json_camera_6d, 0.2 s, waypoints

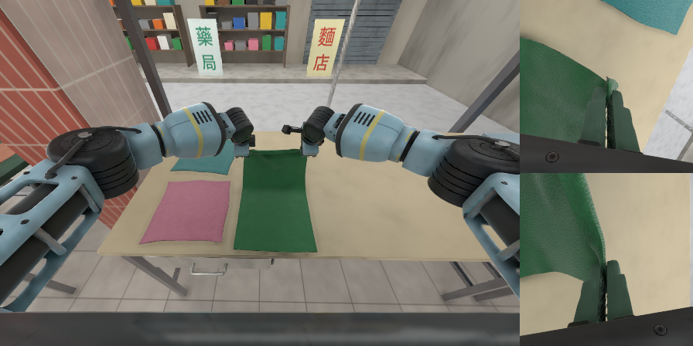R 170 -93 693, 2 21 98, 2 -98 21, 4. L -60 -89 695, 1 22 97, 1 -97 22, 4. Base. Head 0 45. Camera 1398, 0 -71 -71
{"right": {"position": [0.170, -0.093, 0.693], "rotation": [-1.000, -0.012, 0.020, 0.016, -0.977, 0.212], "gripper": 0.004}, "left": {"position": [-0.060, -0.089, 0.695], "rotation": [-1.000, -0.005, 0.011, 0.007, -0.975, 0.223], "gripper": 0.004}, "base": [0.000, 0.000, 0.000], "head": [0.000, 0.785]}

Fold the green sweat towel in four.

{"right": {"position": [0.169, -0.081, 0.667], "rotation": [-1.000, -0.017, 0.015, 0.020, -0.969, 0.245], "gripper": 0.000}, "left": {"position": [-0.061, -0.077, 0.668], "rotation": [-1.000, -0.004, 0.012, 0.007, -0.965, 0.260], "gripper": 0.002}, "base": [0.000, 0.000, 0.000], "head": [0.000, 0.786]}
